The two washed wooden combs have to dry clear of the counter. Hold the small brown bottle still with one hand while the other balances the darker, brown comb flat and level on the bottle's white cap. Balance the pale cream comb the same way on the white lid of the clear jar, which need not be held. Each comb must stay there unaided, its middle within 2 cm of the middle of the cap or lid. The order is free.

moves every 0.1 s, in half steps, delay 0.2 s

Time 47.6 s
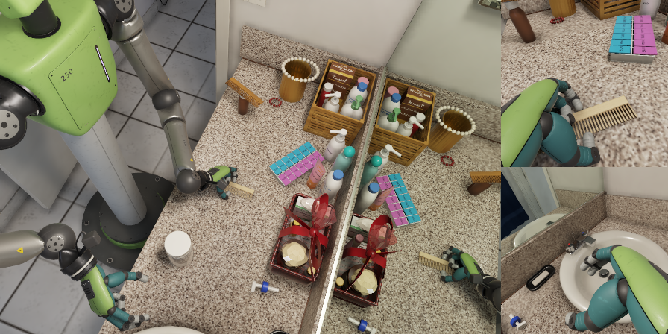C562 R459723281574567507509500400068t515505624i524588625m506588625r490540566l479539559e341671284 L510795386545588485466502406022t517479607i517429608m506456569r490460562l479461556e449758447

L494466490500510500500m500500497r500499498l500499498
L490464485500516500500m500500497r500499498l500499498
L487466482500518500500m500499498
L485464478501522498500
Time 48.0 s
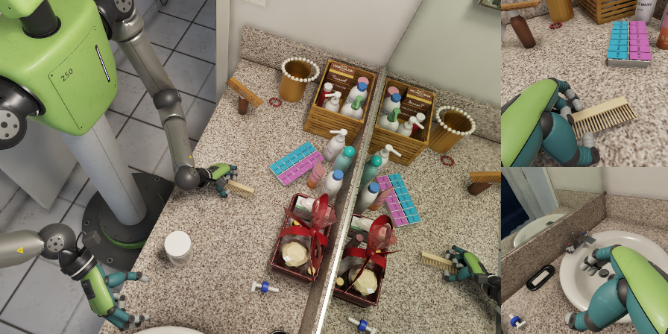C562 R459723281574567507509500400068t515505624i524588625m506588625r490540566l479539559e341671284 L509788385544588483461501408022t517479607i517429608m506456565r490460559l479460553e450758448

L481458472499530497500r499499499
L477452467498534499500e519494511
L474450463500536500500e524492506
L476450464500538500500
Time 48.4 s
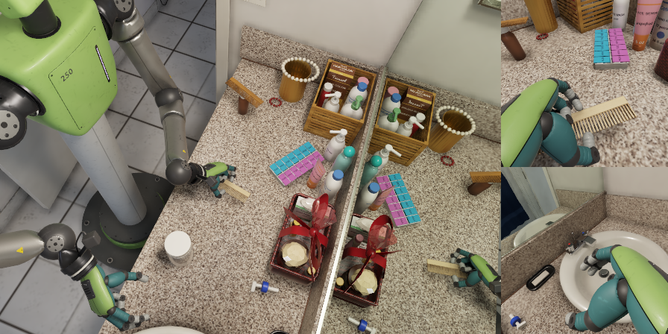C562 R459723281574567507509500400068t515505624i524588625m506588625r490540566l479539559e341671284 L504778377539588473440502420022t517479607i517429608m506455564r490458557l479459552e453757450

L477448462500540500500
L475448462500538500500
L475450462498538499500
L474454461498538499500e523486496
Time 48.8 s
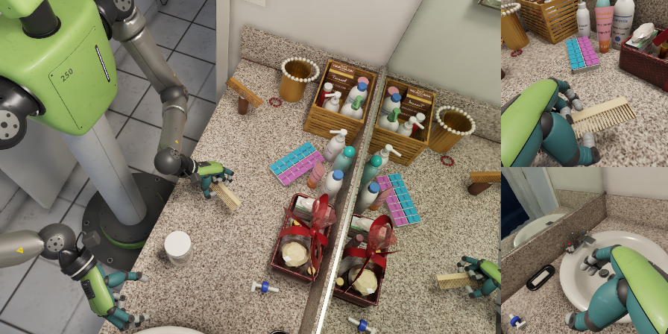C562 R459723281574567507509500400068t515505624i524588625m506588625r490540566l479539559e341671284 L499767369529588463420502440022t517479607i517429608m506455564r490458557l478459552e458755450

L475460459498538499500e524486493
L472468455500538500500e518488492
L470474454500538500500e515488490
L468482451498538499500e511490488
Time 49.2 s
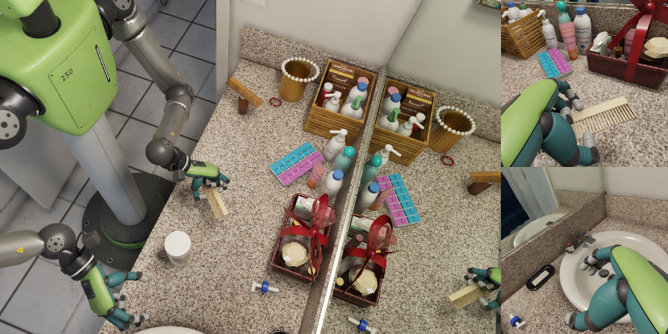C562 R459723281574567507509500400068t515505624i524588625m506588625r490540566l479539559e341671284 L493759360519588457407502462022t517479607i517429608m506455564r490458557l478459552e462752448

L467490448498536499500t500496499i501506498r500499499e509490487
L464496444498536499500l500499499e509490484
L464498444498538499500t499495498i501507497m500500499
L463500443500538500500t500493498i502508497
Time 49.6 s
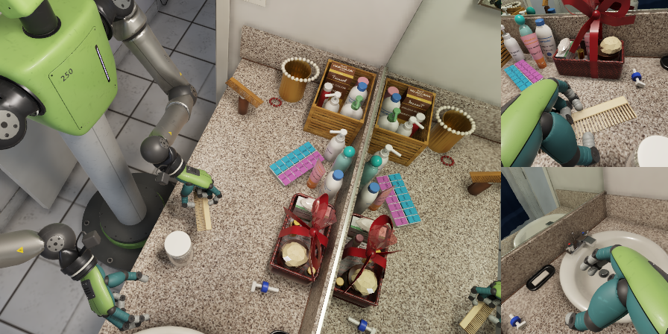C562 R459723281574567507509500400068t515505624i524588625m506588625r490540566l479539559e341671284 L486756349507588453401502490022t517479607i517429608m506455564r490458557l478459552e464750445

L463500443500538500500i502509497
L466502445498536499500t500491497i501510496
L471504452498532499500t500490497i501511496e518482485
L473506458499528502500r500499499e530474487
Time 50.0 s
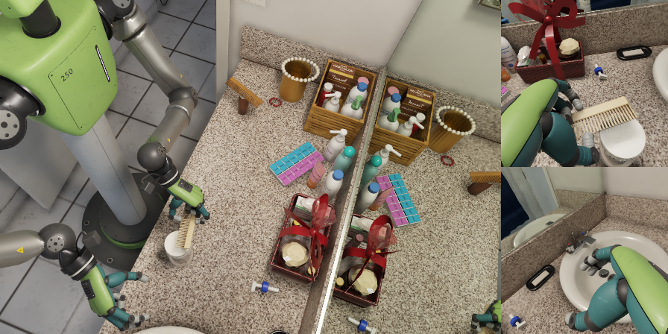C562 R459723281574567507509500400068t515505624i524588625m506588625r490540566l479539559e341671284 L477756336493588453402502518022t516479607i517429608m506455563r490458556l478458551e465748441

L478512465499522502500e528474490
L486518476500516500500
L494524490
L496522498t501492497i502509496
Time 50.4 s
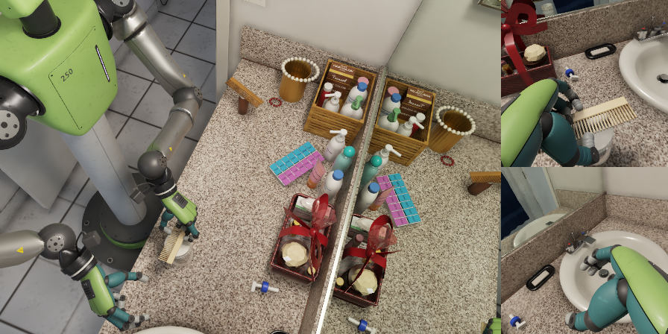C562 R459723281574567507509500400068t515505624i524588625m506588625r490540566l479539559e341671284 L472758327484588455407502537022t516479607i517429608m506455563r490457556l478458551e470743438

L500512500t500495498i501506497
Lt500496499i501505498
hold
Lr500500501
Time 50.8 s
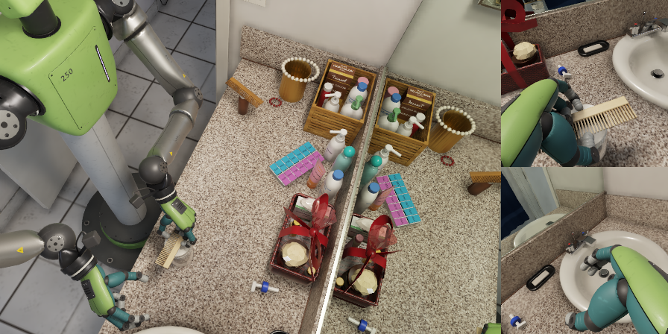C562 R459723281574567507509500400068t515505624i524588625m506588625r490540566l479539559e341671284 L471762326483588456408501539022t516479607i517429608m506455563r490457556l478458551e469744438

L502502501t500496498m500500501
L503504499
L504508500
L503508499
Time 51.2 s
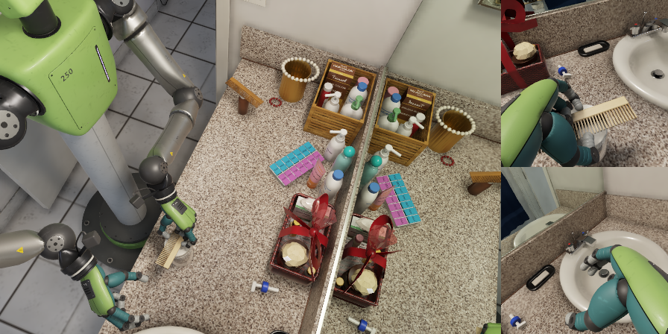C562 R459723281574567507509500400068t515505624i524588625m506588625r490540566l479539559e341671284 L472762326483588456408502539022t516479607i517429608m506455564r490457556l478458551e469744439

L503508499
L500508500
L500508500
L500508500
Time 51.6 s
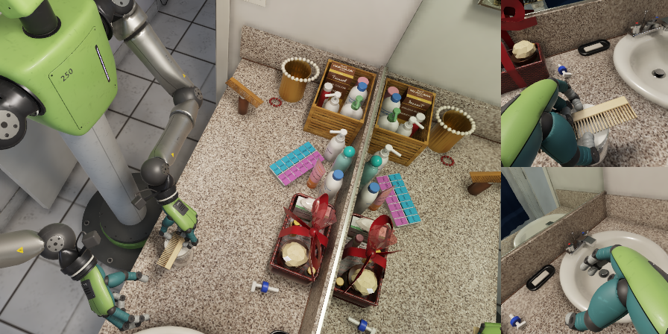C562 R459723281574567507509500400068t515505624i524588625m506588625r490540566l479539559e341671284 L472764326483588456408502539022t516479607i517429608m506455564r490457557l478458551e469744439

L500506500
L500500500t500495499i501506498
Li501507498m500500499
Lr500500499
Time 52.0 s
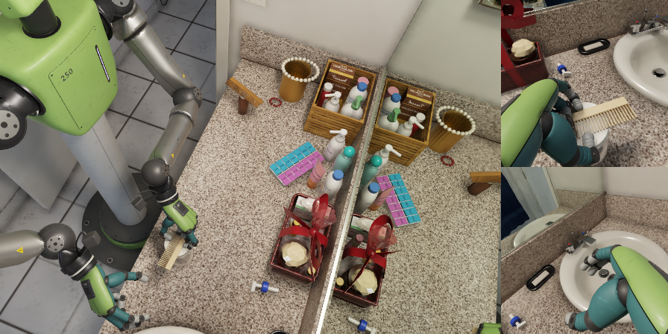C562 R459723281574567507509500400068t515505624i524588625m506588625r490540566l479539559e341671284 L472765326483588456408501539022t517479607i517429608m506455563r490457556l478458551e469745439

hold
L500500500
hold
Li500506498
Lt500498499i500502499
Lt500501500i500499500
hold
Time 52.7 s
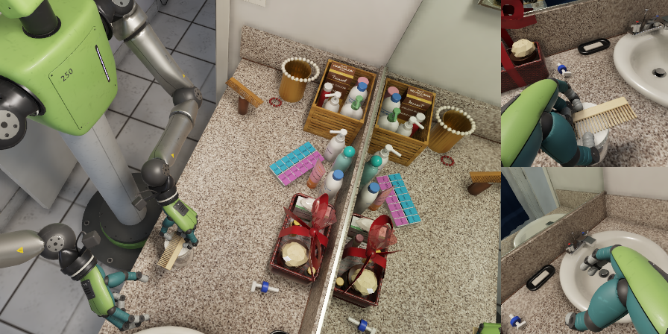C562 R459723281574567507509500400068t515505624i524588625m506588625r490540566l479539559e341671284 L472765326483588456408501539022t517479607i517429608m506455563r490457556l478458551e469745439

Lt500503500i500498500
Lt500503500i500497500
Lt499505500i499495500m500500502r500501501l500501501
Lt499504501i499494500m500501506r500501502l500500503
Lr500502506l500501504
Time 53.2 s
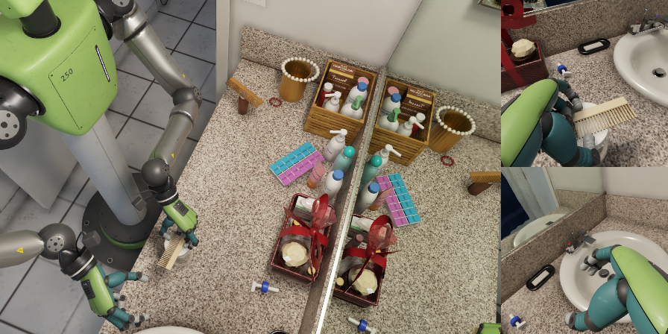C562 R459723281574567507509500400068t515505624i524588625m506588625r490540566l479539559e341671284 L472765326483588456408502539028t516483607i517425608m506455563r490457556l478458551e469745439

Lm500500506r500501504l501503504
Lm500500506r500503504l501502504
L500490500r500502504l501501504
L502478501r500501503
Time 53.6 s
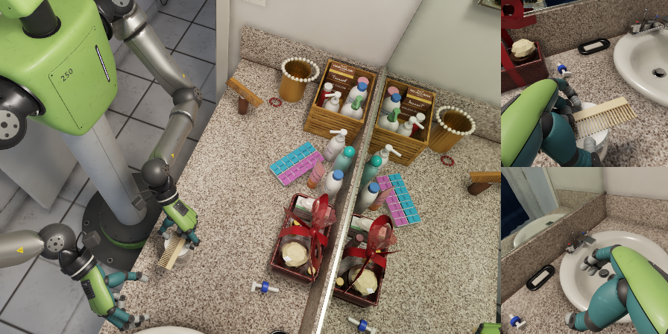C562 R459723281574567507509500400068t515505624i524588625m506588625r490540566l479539559e341671284 L472765326483588456408502539032t516485608i516421608m506456570r490459561l478461556e469745439

L502464505497502501500
L503456511r500499501l500500501
L511452522496500503500r500499501
L516454534494500503500r500499501
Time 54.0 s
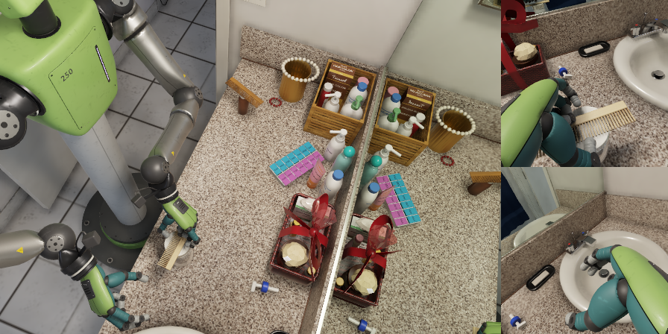C562 R459723281574567507509500400068t515505624i524588625m506588625r490540566l479539559e341671284 L472759327482587455408502539032t516485608i516421608m506456574r490461565l479461559e470743439

L522448548490500506500e526496544
L527440558487500507500e529494555
L527440558487500507500e525494555
L523448554490500506500
